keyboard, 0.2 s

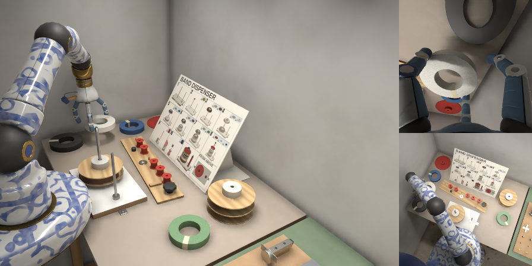R -418 595 1232, 4 100 -1, -32 2 95, 118, tips 0 -76 147, 45 26 148, -63 38 146. Base. Camera 676, 2 46 89, 100 -4 0

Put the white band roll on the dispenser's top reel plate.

> d9 r29 s34 e2 x15
